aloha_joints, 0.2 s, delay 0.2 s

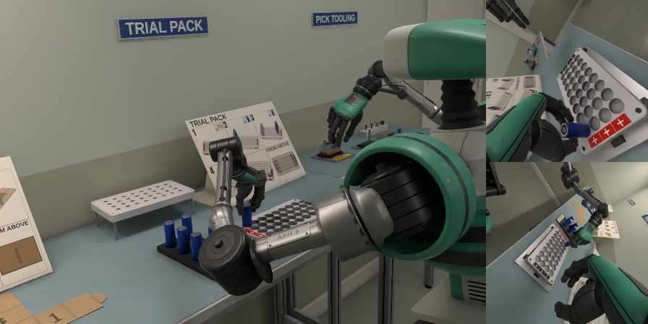R joints 64 59 -22 103 101 -93 -59, 498 -256 205, 34 0 -94, 0 100 0, 33, tips 15 23 124, 24 71 125, 6 71 125, -10 40 67, -21 39 60. L joints 67 35 -46 96 76 -76 -47, 567 72 77, 32 3 -95, -5 100 1, 23, tips 15 -28 124, 24 -67 125, 7 -66 125, -10 -43 56, -22 -42 51. Torso joints 208. Base. Camera -276 846 529, 71 -65 -27, -69 -72 -6
[1.175, 0.610, -0.810, 1.680, 1.335, -1.318, -0.814, 0.24, 0.015, -0.028, 0.124, 0.024, -0.067, 0.125, 0.007, -0.066, 0.125, -0.010, -0.043, 0.056, -0.022, -0.042, 0.051, 1.124, 1.027, -0.387, 1.805, 1.767, -1.617, -1.024, 0.34, 0.015, 0.023, 0.124, 0.024, 0.071, 0.125, 0.006, 0.071, 0.125, -0.010, 0.040, 0.067, -0.021, 0.039, 0.060, 0.208, 0.000, 0.000, 0.000]

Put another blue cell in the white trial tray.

[1.214, 0.630, -0.782, 1.717, 1.347, -1.367, -0.749, 0.32, 0.015, -0.024, 0.124, 0.024, -0.070, 0.125, 0.007, -0.070, 0.125, -0.010, -0.042, 0.058, -0.021, -0.041, 0.051, 1.124, 1.027, -0.387, 1.807, 1.767, -1.617, -1.023, 0.34, 0.015, 0.022, 0.124, 0.024, 0.070, 0.125, 0.006, 0.071, 0.125, -0.010, 0.040, 0.066, -0.021, 0.039, 0.060, 0.208, 0.000, 0.000, 0.000]
